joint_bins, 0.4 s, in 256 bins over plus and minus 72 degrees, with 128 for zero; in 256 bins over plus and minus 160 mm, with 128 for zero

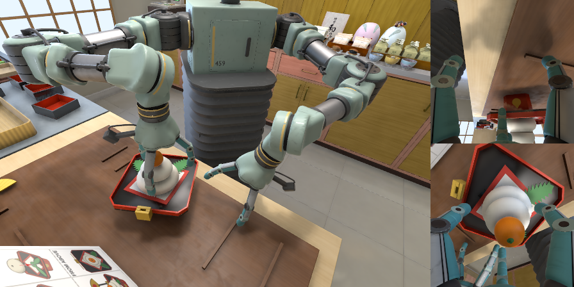R joints 89 53 -85 116 -128 116 46, 444 -263 134, 0 0 -100, -93 38 0, 121, tips 0 -68 147, 60 35 147, -59 34 147. L joints 84 8 -94 77 -102 84 39, 487 -84 57, -19 -31 -93, 98 -7 -18, 142, tips 0 82 147, 71 -41 147, -71 -41 147. Torso joints 329. Base. Camera 825 -236 515, -75 20 -63, 22 97 5

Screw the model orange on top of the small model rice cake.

128 129 128 129 128 128 127 217 128 128 128 128 128 128 128 128 128 128 128 128 128 128 128 128 255 128 128 128 128 128 128 128 128 128 128 128 128 128
